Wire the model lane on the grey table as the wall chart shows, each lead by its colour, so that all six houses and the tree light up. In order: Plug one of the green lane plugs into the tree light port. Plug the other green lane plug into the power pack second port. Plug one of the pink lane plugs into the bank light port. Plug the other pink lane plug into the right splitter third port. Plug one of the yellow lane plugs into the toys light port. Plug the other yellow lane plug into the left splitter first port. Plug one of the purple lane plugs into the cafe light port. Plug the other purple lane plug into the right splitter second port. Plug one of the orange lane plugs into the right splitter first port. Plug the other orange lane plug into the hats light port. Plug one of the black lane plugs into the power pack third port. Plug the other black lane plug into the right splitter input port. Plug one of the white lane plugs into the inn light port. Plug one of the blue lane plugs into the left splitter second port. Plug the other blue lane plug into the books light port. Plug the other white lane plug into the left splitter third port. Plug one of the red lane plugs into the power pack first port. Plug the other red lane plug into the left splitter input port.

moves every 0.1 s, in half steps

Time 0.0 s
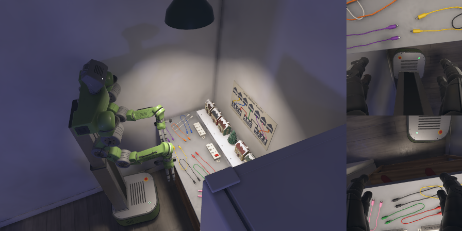C546 R467842453500600500479500598126t518426647i518574647m482574647r482426647e394805455 L451842538500600500521500402126t518574647i518426647m482426647r482574647e377796551

R498498501 L498498501
hold
R497500499 L497500499
R497500499 L497500499
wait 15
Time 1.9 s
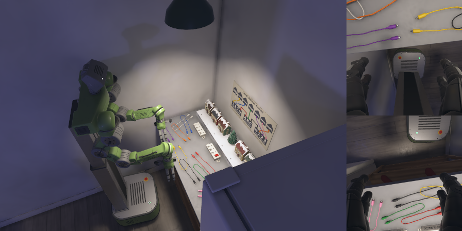C546 R466842453500600500479500598126t518426647i518574647m482574647r482426647e394805456 L451842538500600500521500402126t518574647i518426647m482426647r482574647e377796551

R498502501 L498504501
R498514501e500516500 L498514501e500516500
R497528499e500532500 L497528499e500530500
R497542499e500542500 L497542499e498542501
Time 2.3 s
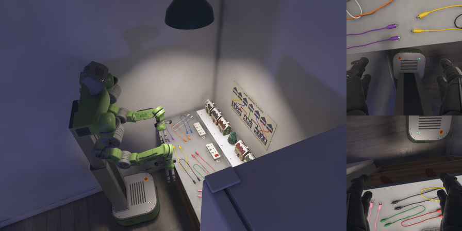C546 R466847453500600500479500598126t518426647i518574647m482574647r482426647e394809455 L451847538500600500521500402126t518574647i518426647m482426647r482574647e377800551

R498552501e498550501 L498552501e498548501
R498554501e498552501 L498552501e498550501
R498548501e500548500 L498548501e500548500
R497540499e500544500 L497542499e500544500
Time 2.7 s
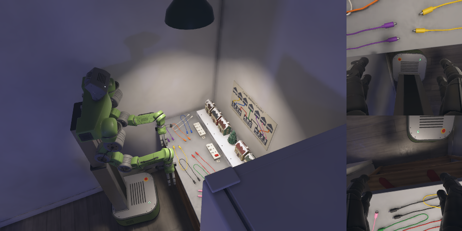C546 R466858453500600500479500598126t518426647i518574647m482574647r482426647e394820455 L451858538500600500521500402126t518574647i518426647m482426647r482574647e377810551

R497540499e500542500 L497542499e500544500
R498540501e500542500 L497540499e500542500
R498542501e500542500 L498540501e500542500
R498540501e500540500 L498540501e500540500
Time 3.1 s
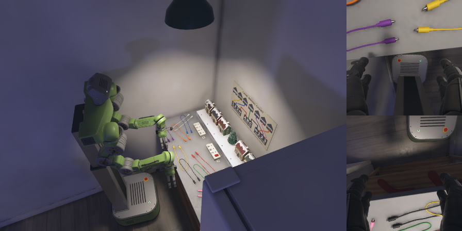C546 R466867453500600500479500598126t518426647i518574647m482574647r482426647e394829456 L451867538500600500521500402126t518574647i518426647m482426647r482574647e376819551

R497536499e500538500 L498536501e500538500
R497524499e503530501 L497524499e503534501
Re503516501 L497510499e503518501
Le500504500
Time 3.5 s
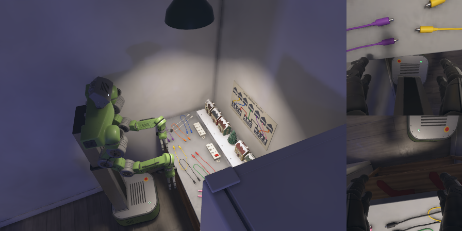C546 R466871453500600500479500598126t518426647i518574647m482574647r482426647e394835455 L451871538500600500521500402126t518574647i518426647m482426647r482574647e377826551

R498500501
L498500501
hold
B500499500
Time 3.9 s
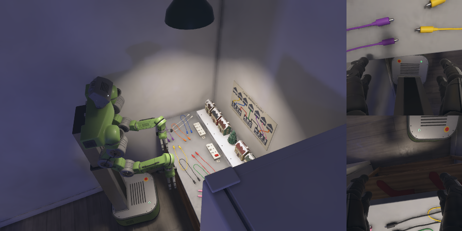C546 R466871453500600500479500598126t518426647i518574647m482574647r482426647e394835456 L451871538500600500521500402126t518574647i518426647m482426647r482574647e377826551

B503493503
B508482508
B514470513
B518459517
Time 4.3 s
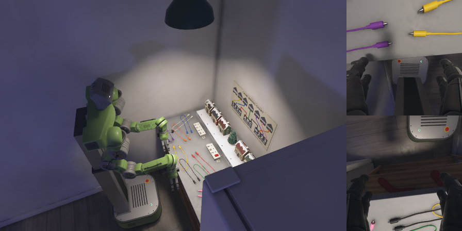C546 R473871449500600499476501597126t518426647i518574647m482574647r482426647e400835450 L455871533500600499524499403126t518574647i518426647m482426647r482574647e380826545

B523450520
B525445523
B526444524
B525445523
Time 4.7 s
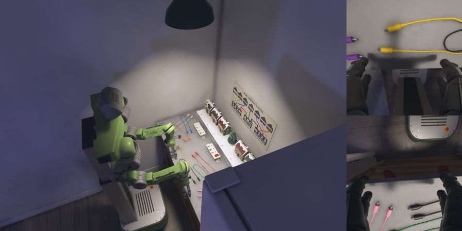C546 R493871435500600500469500595126t518426647i518574647m482574647r482426647e418835433 L469871518500600500530500405126t518574647i518426647m482426647r482574647e392826527

B523450521
B519458518
B514467514
B509479509
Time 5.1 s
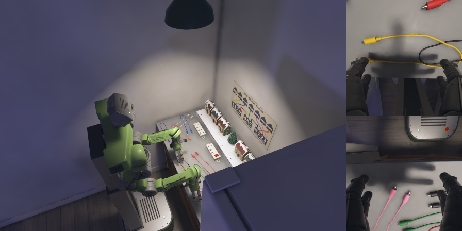C546 R507872427500600500465500594126t518426647i518574647m482574647r482426647e434835420 L480871508500600500535500406126t518574647i518426647m482426647r482574647e403826512

hold
hold
L492498507499498498500t500499500i500501500m500501500r500499500 B500500500
R498498501500504500500t500506500i500494500m500494500r500506500 L491492505500490500500t500494500i500506500m500506500r500494500
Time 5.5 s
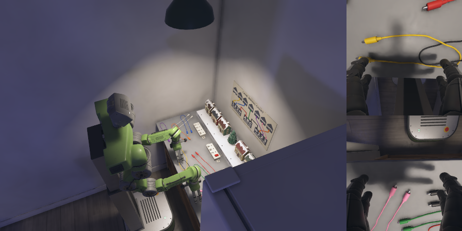C546 R507871427500600500465500594126t518426647i518573647m482573647r482427647e435835418 L479871509500600500537499407126t518573647i518427647m482427647r482573647e404826510

R503502498500510500500t500512500i500489500m500489500r500511500 L488484507501480502500t500488500i500512500m500512500r500488500
R504502500500518500500t500511500i500489500m500489500r500511500e500498500 L472478519500462500500t500489500i500511500m500511500r500489500
R502500503500524500500t500509499i500490499m500490499r500510499 L449478535500448500500t500491500i500511500m500511500r500489500e456502500
R500498507500528500500t500506500i500489500m500489500r500511500e503492501 L429486549500438500500t500494500i500511500m500511500r500489500e442512497
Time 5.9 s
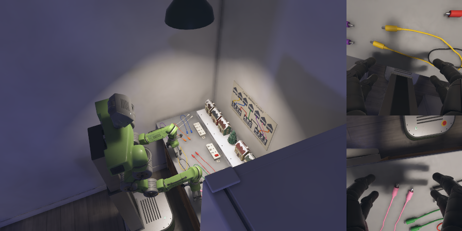C546 R508872427500600500479500598102t518441647i518559647m482559647r482441647e436835418 L471867514500600499563499422102t518559647i518442647m482442647r482559647e398825510

R501496509499530498500t500505500i500489500m500489500r500511500 L418494555500434500500t500495500i500511500m500511500r500489500
R503496510499530498500t500505500i500488500m500488500r500512500e505492501 L418504555501434502500t500495500i500511500m500511500r500489500
R508498509497530499500t500507500i500489497m500489497r500511497e508490502 L426516548501440502500t500493500i500511497m500511497r500489497
R510498508497530499500t500508500i500489493m500489493r500511493e508488502 L443520533501456502500t500492499i500511492m500511492r500489492
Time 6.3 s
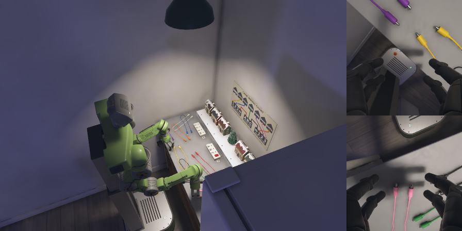C546 R509871429500600498501502600080t518448647i518544645m482544645r482456645e437833419 L455868525502600499591498458079t518551647i518456645m482456645r482544645e385828507

R512498509497530499500t500508500i500487486m500487486r500513486e511490503 L464520521501472502500t500492500i500512487m500512487r500488487
R513498511497530499500t500509497i500488487m500488487r500512487e514490504 L483512510501486502500t500491496i500512487m500512487r500488487
R514498512497528499500t500509493i500489491m500489491r500511491e516492504 L493504504t500491493i500511492m500511492r500489492
R514496512497528499500t500509490i500490497m500490497r500510497e519492505 Lt500491490i500510496m500510496r500490496
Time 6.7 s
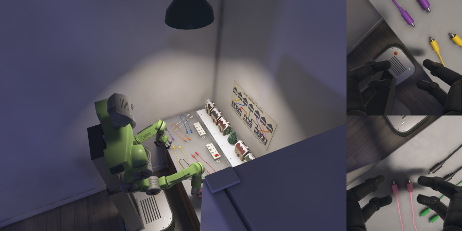C546 R513871432499600496523504597052t518460642i518528631m482528631r482472631e440831419 L452870527501600500594499467052t518539641i518471631m482471631r482529631e381830505

R514498512498526501500t500511487i500490499m500490499r500510499e519488505 Lt500489488i500510499m500510499r500491499e500500500
R517498513498526501500t500511491e522486506 Lt500489491i500506499m500506499e500502500
R519498512497526499500t500508495i500495500m500495500r500505500 Lt500492495i500505500m500505500r500495500
R524496514497528499500t500506499i500496500m500496500r500504500 Lt500494499i500505500m500505500r500495500
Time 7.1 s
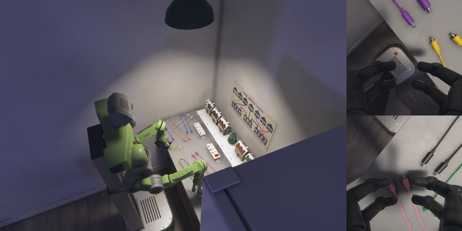C546 R517870435498600494542506590031t518473631i518520631m482520631r482480631e445829421 L452870527501600500594499467031t518527631i518480631m482480631r482521631e381830505

R526496517498528501500t500505499r500503500 Lt500495500
R530496520497528502500t500507500i500498500m500498500 Lt500493500r500497500
R533496520498526501500t500506500 Lt500494500
R538496522498526501500t500505500 Lt500495500
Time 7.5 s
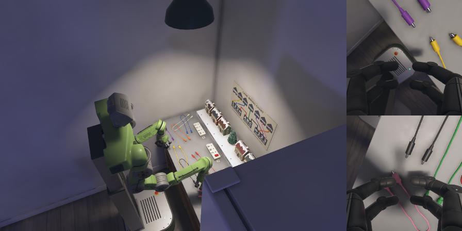C546 R524870439495600493560509580021t518480631i518517631m482517631r482483631e454828423 L452870527501600500594499467020t518519631i518483631m482483631r482517631e381830505

R539496523498524501500t500501499i500497499m500497499r500503499 Lt500500499i500502499m500502499r500498499
R539498523497520499500t500503498i500492497m500492497r500508497 Lt500497498i500507497m500507497r500493497
R535498521497518499500t500501499i500498499m500498499r500501499 Lt500498500i500500501m500499500r500501500
R534498519498514501500t500501501i500502501m500502501r500498501 Li500498501m500498501r500502501
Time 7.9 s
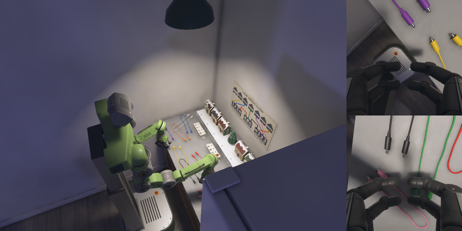C546 R532870444492599492571512569014t518483629i518513629m482513629r482486629e464827427 L452870527501600500594499467015t518517630i518486630m482485629r482515630e381830505

R534500519500512500500r500496502 Lt500500501
R534502519500510500500i500503501m500503501
R534502519500510500500
R534500519500508500500
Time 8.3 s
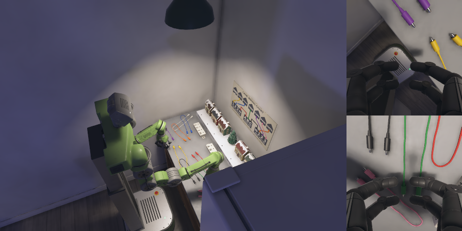C546 R540870448490599492576513563018t518483631i518517630m482517630r482484631e473825430 L452870527501600500594499467017t518517631i518483631m482483630r482516631e381830505

R533502518501506497500
R531502517501504497500
R527502514501504497500
R519502509
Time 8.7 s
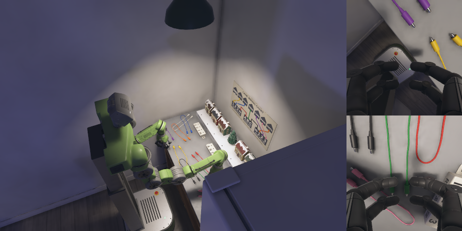C546 R547871452490599492578513561018t518483631i518517630m482517630r482484631e480825433 L452870527501600500594499467017t518517631i518483631m482483630r482517631e381830505

R513500506502502499500
hold
hold
R497500499
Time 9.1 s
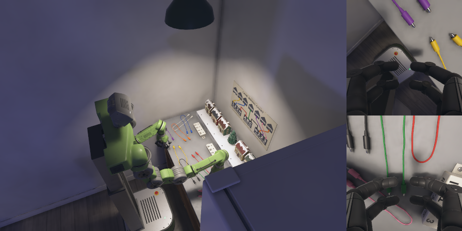C546 R548871452491599492579512561018t518483631i518517630m482517630r482484631e482824434 L452870527501600500594499467017t518517631i518483631m482483630r482517631e381830505

hold
hold
hold
R497496499
hold
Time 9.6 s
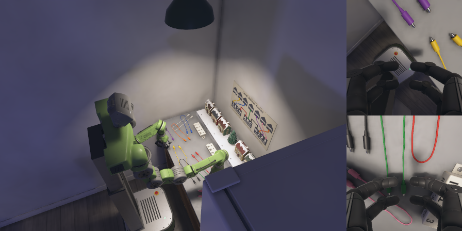C546 R548871452491599493579512561018t518483631i518517630m482517630r482484631e482824434 L452870527501600500594499467017t518517631i518483631m482483630r482517631e381830505

hold
hold
R497502499
R496506498
R494508497500502500500
